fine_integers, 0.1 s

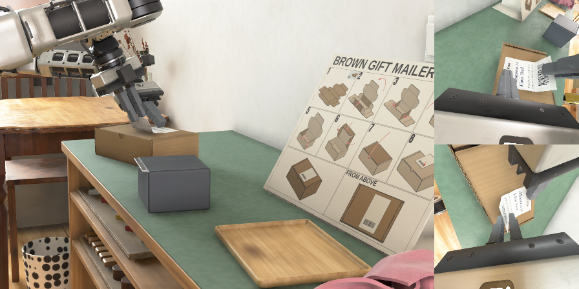R 471 -8 110, 36 -21 -91, 93 13 34, 12. L 549 20 83, 11 -82 -56, -99 -13 -1, 0. Base. Camera -270 -1285 340, 59 78 -20, 80 -60 1
47120,-752,11016,18325,20004,1248,1216,54948,2000,8317,17589,-15449,9355,0,0,0,0

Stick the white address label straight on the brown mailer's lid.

47133,-750,10921,18365,20082,1121,1216,54889,2102,7676,17671,-15483,9207,50,-17,0,-5
